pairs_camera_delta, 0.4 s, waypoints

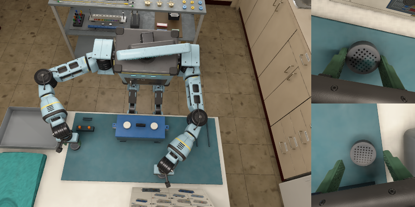R -500 242 1304, -6 49 87, -100 -4 -4, 74. L 40 420 1293, -6 48 87, -100 -6 -4, 58. Base. Camera 1358, 5 -48 -88

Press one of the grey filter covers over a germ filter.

R: position x=+0 y=+0 z=+0 | L: position x=-1 y=-22 z=-16 grip=-10
